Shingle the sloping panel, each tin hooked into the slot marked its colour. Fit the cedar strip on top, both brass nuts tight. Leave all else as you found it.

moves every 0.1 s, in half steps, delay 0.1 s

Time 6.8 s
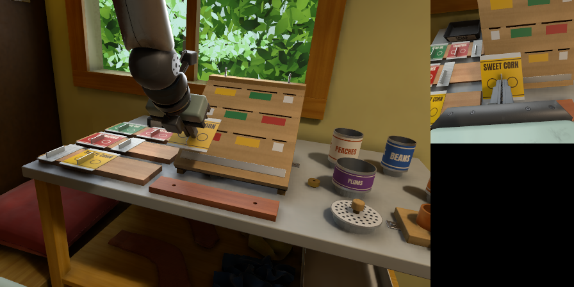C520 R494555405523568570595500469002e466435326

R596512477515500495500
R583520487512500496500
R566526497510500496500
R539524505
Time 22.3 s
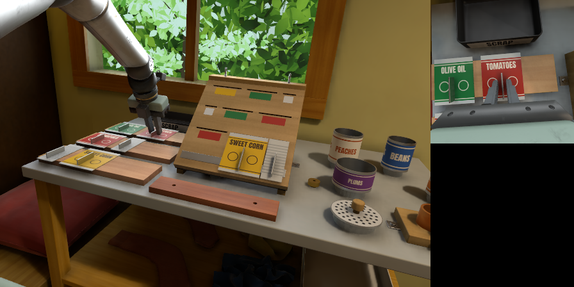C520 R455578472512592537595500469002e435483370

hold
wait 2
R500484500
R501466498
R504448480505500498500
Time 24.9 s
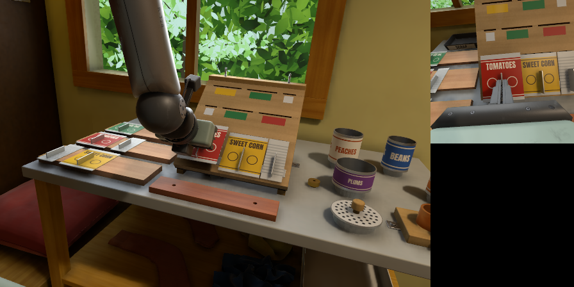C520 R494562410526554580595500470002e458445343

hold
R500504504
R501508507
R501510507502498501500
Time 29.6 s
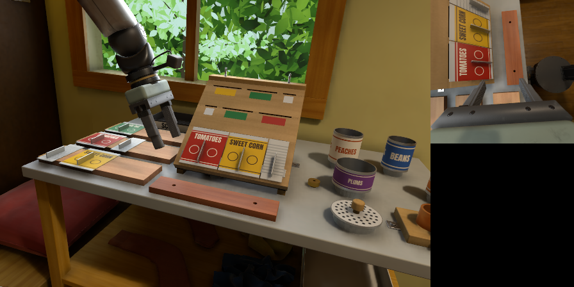C520 R475559400539591488470500405074e423449339

B445500500
B444501500
B449501500
B459500500
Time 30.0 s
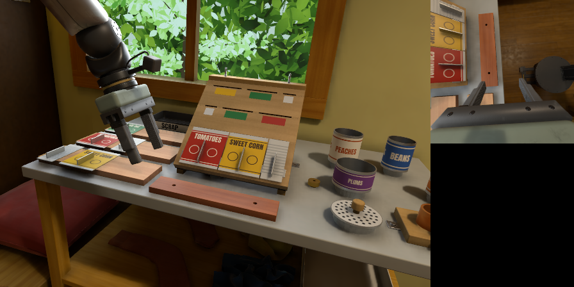C520 R467559377539591488470501405074e416449317

B472500500
B488500500
hold
hold
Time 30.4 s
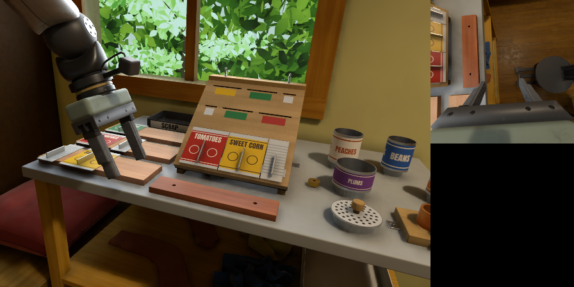C520 R464559367539591489470501405074e413449309

hold
hold
hold
R504502512500500500504
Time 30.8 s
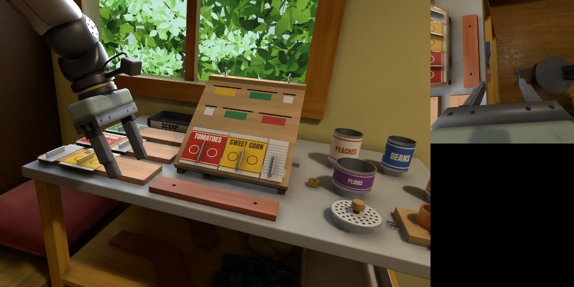C520 R464559368539591488470501405074e413449310

R509506525
R517512548
R522518568
R526522578
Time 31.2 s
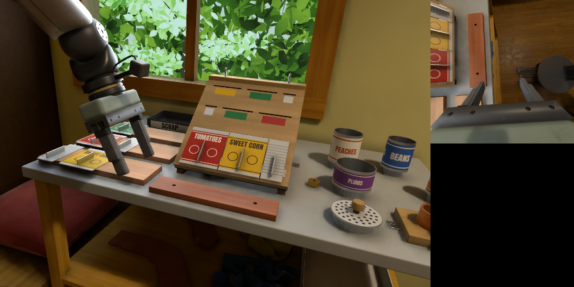C520 R467562378539591488470500405078e416456316

R526526578499500502500
R521530565
R516534550
R510528528
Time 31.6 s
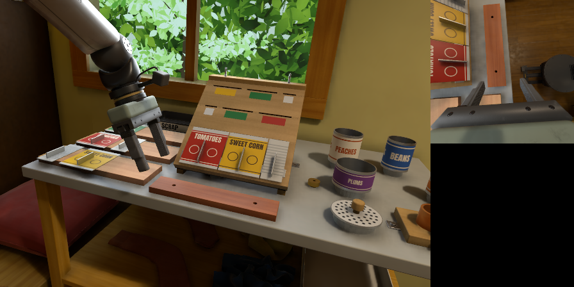C520 R472568392538591487470499405078e422470326

R504522510
hold
hold
R500500500
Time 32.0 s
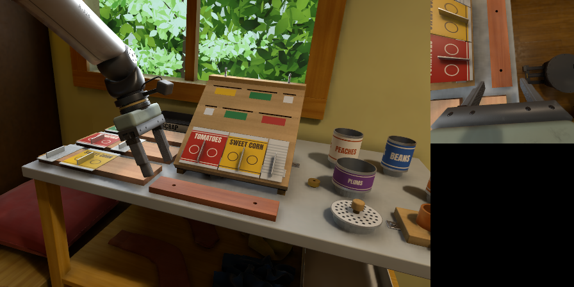C520 R473571394539591488470500405078e422472327

hold
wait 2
R499512502
R498526504
R499538502
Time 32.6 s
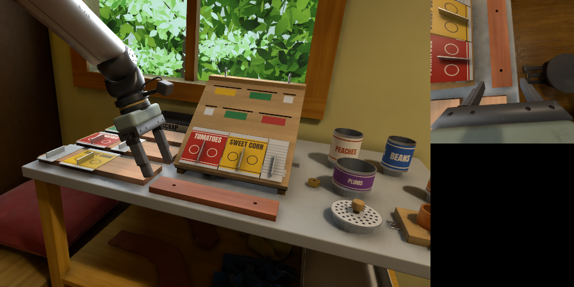C520 R473573394539591488470500405078e422474328

R500544500
R499538502
R500526500
R500510500
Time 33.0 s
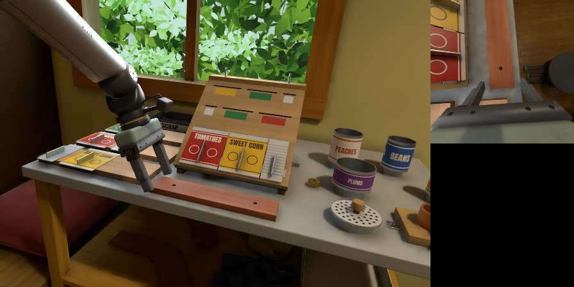C520 R472581394538591488470500405078e422478330

hold
hold
R500500500500500500460
R500500500500500500460
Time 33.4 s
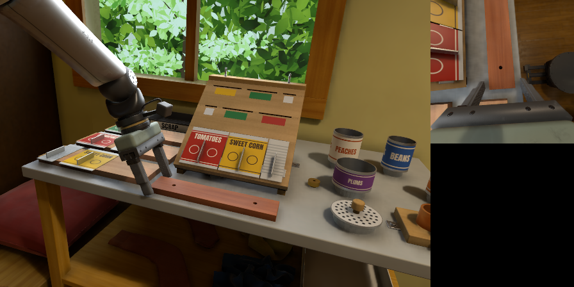C520 R472582394538591488470500405076e422479331

R500500500500500500460
R500500500500500500490
R500500500500500500490
R500500500500500500490
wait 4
R500496500
R500482500e500482500
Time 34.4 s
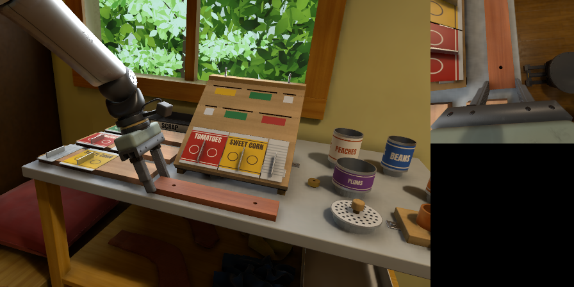C520 R472582394538592488470500405055e422478330

R500464500e500466500
R500454500e498458499
R500452500499500497500e498458499
R500454500e498458499
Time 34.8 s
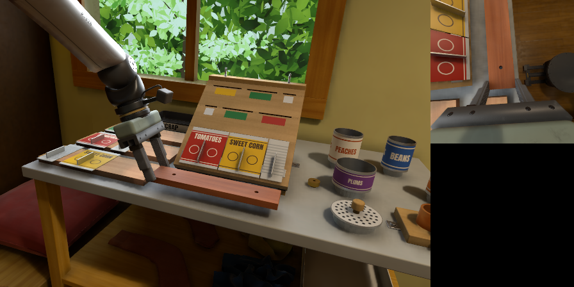C520 R472572394539591488470500405055e422470330

R500466500e499464502
Re500482504
hold
hold
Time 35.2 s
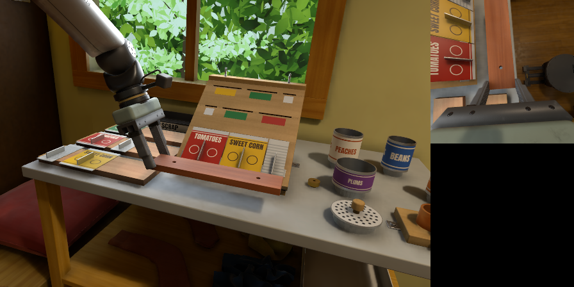C520 R472568394539591488470500405055e422465331

hold
hold
R502488494502494501500
R504476486506488502500
R506458476509480504500
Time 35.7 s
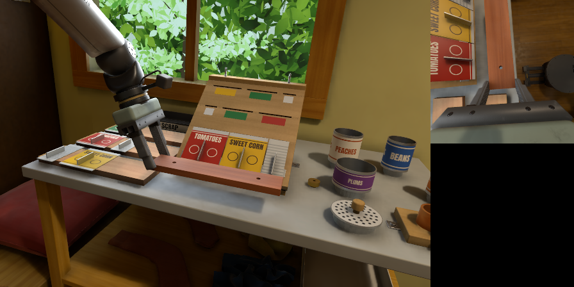C520 R473567393539592490473501404055e423461329

R506446470514472504500
R508438466516468504500
R508438464513466505500
R513448469514466504500
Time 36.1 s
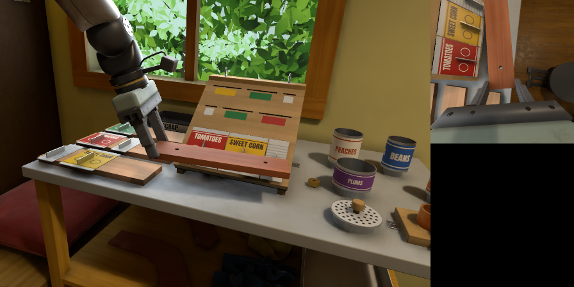C520 R474555387535593508495511401055e426441316

R513458473516468502500
R515470480517468501500
R519482486518468499500
R521494491519468497500
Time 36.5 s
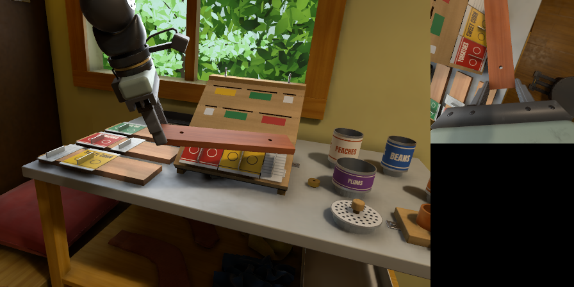C520 R477547382529591528520523405055e434430305

R522502494519468495500
R522504494519468495500
R524504495519468495500
R524504495521470491500
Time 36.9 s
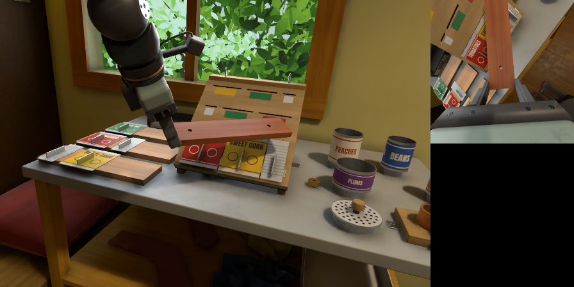C520 R482547380522585548544535417055e449427299

R525504493521472487500
R525504493518474482500
R529504493518476477500
R530506491519478475500
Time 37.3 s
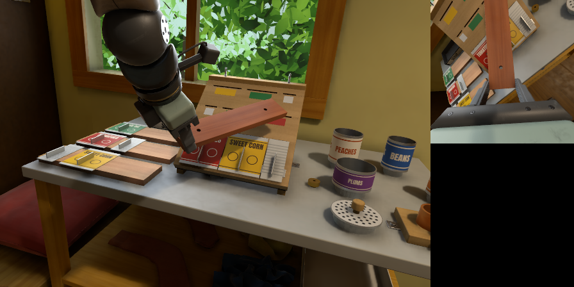C520 R487548379519574564564540435055e456428297

R530506491520480474500
R530510495519482471500
R530518500517482470500
R533532505515484469500
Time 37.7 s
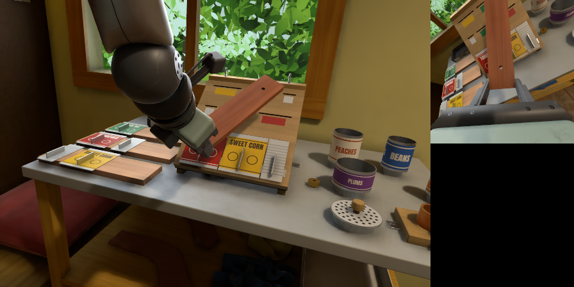C520 R494550377522560577581533452055e458434303

R537546511514486467500
R537562520514488467500
R538574524514490467500
R535574525511492468500
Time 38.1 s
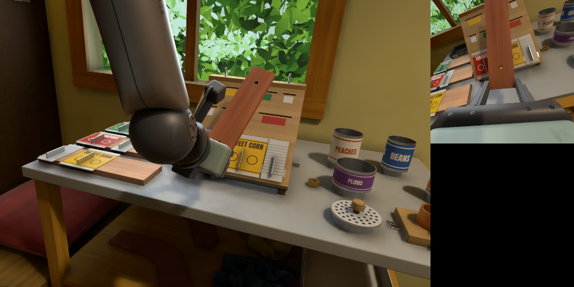C520 R502562381526545585592516464055e463453317

R529564523509492473500
R522546516506496481500
R514530508505498489500
R503512503502498494500
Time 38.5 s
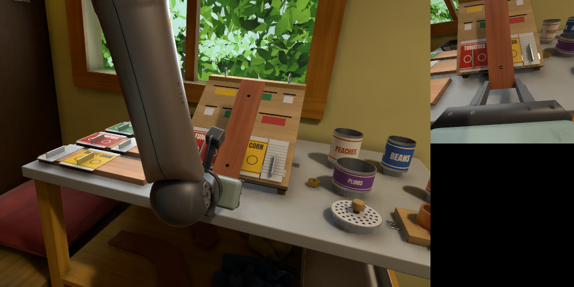C520 R508574385529535589595501469055e465468324

R502502501
hold
hold
hold
hold
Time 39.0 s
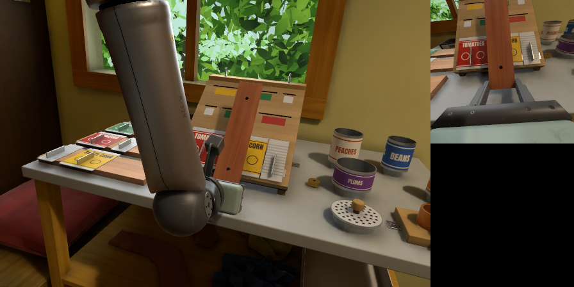C520 R508575385529535589595500470055e465469325

hold
R513500495502496501500
R532500490502492501500
R558500481500488500500
R578498474500484500500
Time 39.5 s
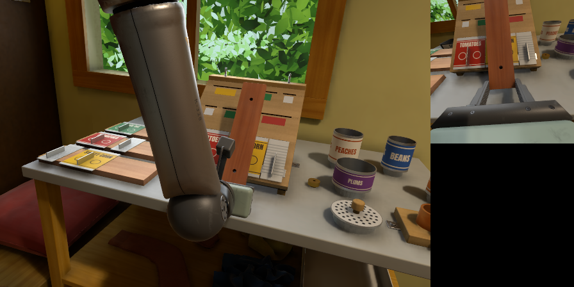C520 R515575383523534591597500475055e471470322

R589498468502480501500e564526472
R592498467502480501500
R581498471500482500500
R572500474500484500500
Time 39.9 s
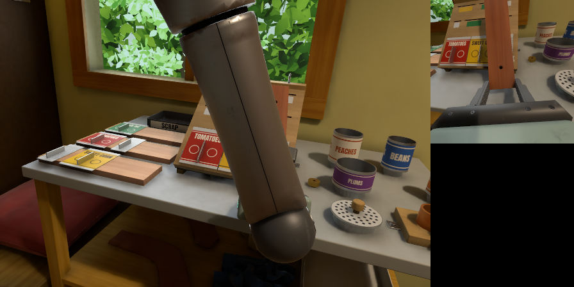C520 R534575377510535593599500490055e485476316

R549500481503490499500
R529500488503496499500
R512498496500498500500
hold
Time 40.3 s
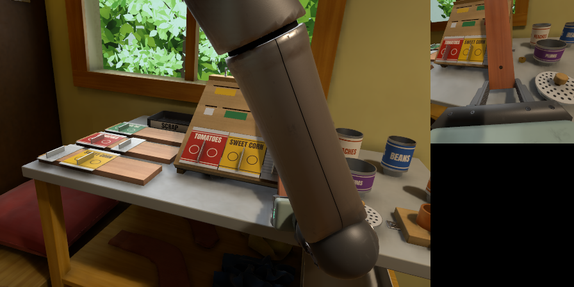C520 R542575374504534594600500495055e490479313

hold
hold
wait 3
R501498503
hold
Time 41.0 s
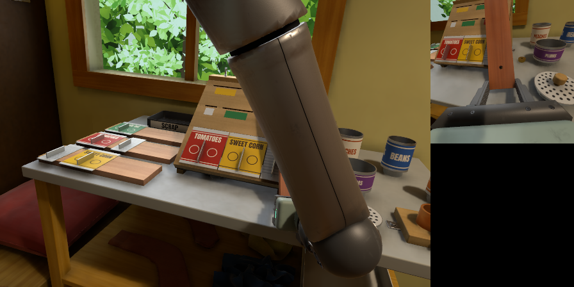C520 R542575374504534594600500495055e490479313

hold
hold
R483500493499502502500
R464500487494506504500
R437496480489512506500
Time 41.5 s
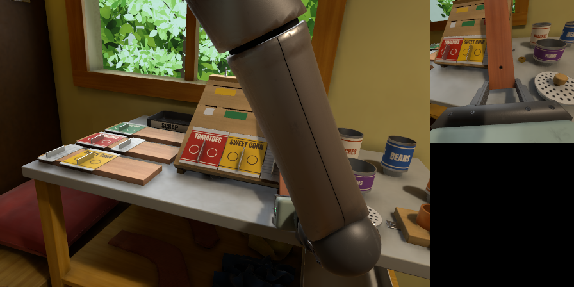C520 R539575373505536593600501494055e488476314

R414496473486518507500e440436520
R401496467484520508500e431434521
R399498467481520509500e428436516
R397498466481520509500
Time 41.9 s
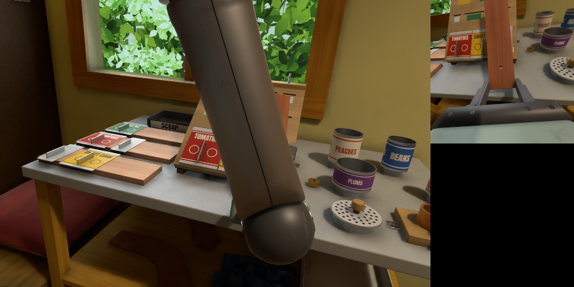C520 R521574367515547587598505480055e474462317

R395498465483520510500
R395496465483520510500
R398498464481518509500
R395498465481518509500e413454501
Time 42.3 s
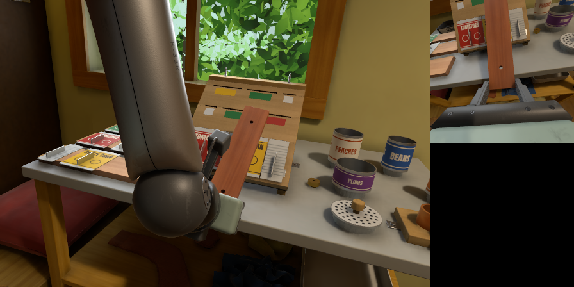C520 R498574359524560576593509464055e457450318

R397496466481520509500e408458498
R396496468481520509500e406460491
R395500471481522509500
R393502481480522511500
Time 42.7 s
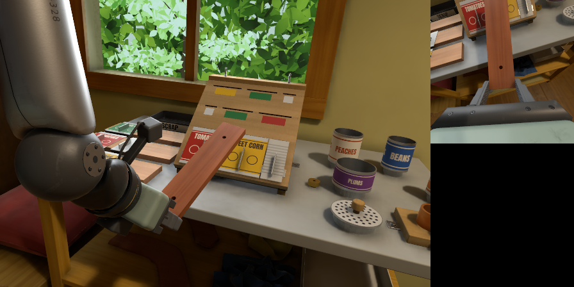C520 R475573351530573562585509448055e437441316

R391504491480522511500
R394508504478524510500
R395512517478524510500
R402514526480522511500
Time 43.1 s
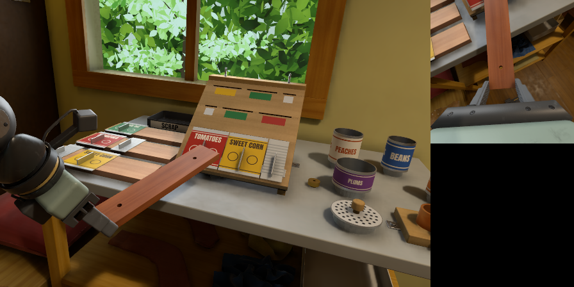C520 R451575349533584543573506432055e413437311

R412514530481520509500
R435514531486516507500
R461516531491510505500
R503520529497506503500
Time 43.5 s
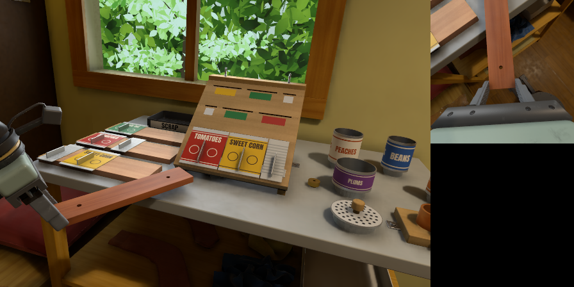C520 R435578356532591527563501422055e390445309

R531520530500502500500
R542514530
R540504530
R538500529
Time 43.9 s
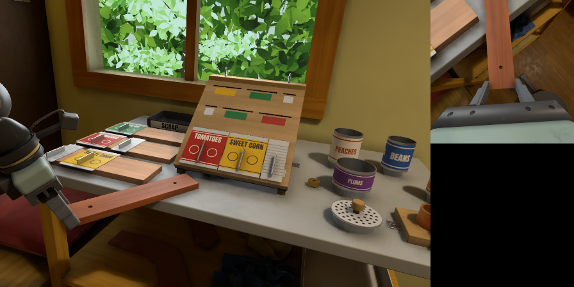C520 R440582363532591525562501421055e396449315

R540500530
R538500529
R538500529
R538500529
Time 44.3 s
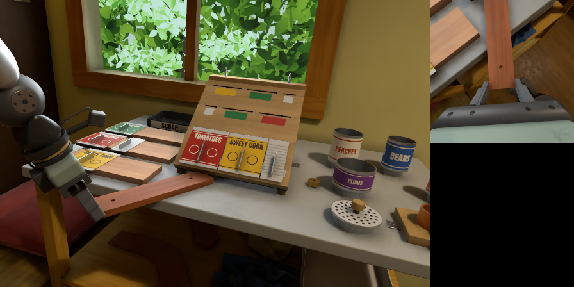C520 R449582369532591525562500421055e402451319

R538500529
R539500527501498498500
R539500525501496498500
R541500526500492500500
